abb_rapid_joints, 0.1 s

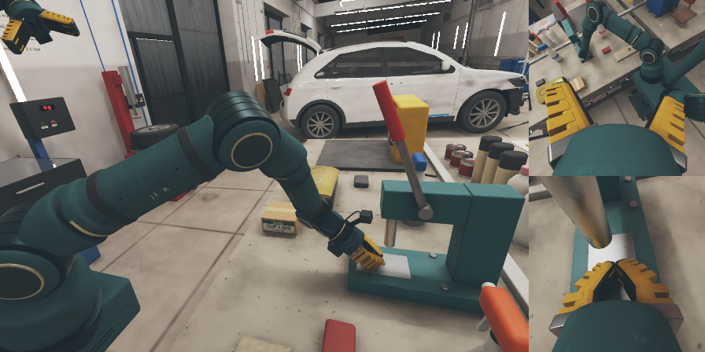R joints 56 46 15 93 63 -53 134, 441 -692 939, 1 -78 -63, -100 -1 0, 0. L joints -27 2 -4 84 33 98 79, 354 43 1516, -28 -72 -63, -80 54 -26, 87. Torso joints 191. Camera -116 -640 1405, 86 34 -39, 32 -94 -10
T_ROB_R: MoveAbsJ [55.5,46.1,15.0,92.7,62.7,-53.4,134.3], vmax, fine, tool0;
T_ROB_R: g_MoveTo 0.0;
T_ROB_L: MoveAbsJ [-27.5,1.7,-4.3,83.8,33.1,98.1,79.0], vmax, fine, tool0;
T_ROB_L: g_MoveTo 87.0;
Set_torso [190.9];

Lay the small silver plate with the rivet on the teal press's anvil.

T_ROB_R: MoveAbsJ [55.9,46.4,14.8,91.4,62.8,-52.6,133.5], vmax, fine, tool0;
T_ROB_L: MoveAbsJ [-27.5,1.8,-4.3,83.8,33.1,98.1,79.1], vmax, fine, tool0;
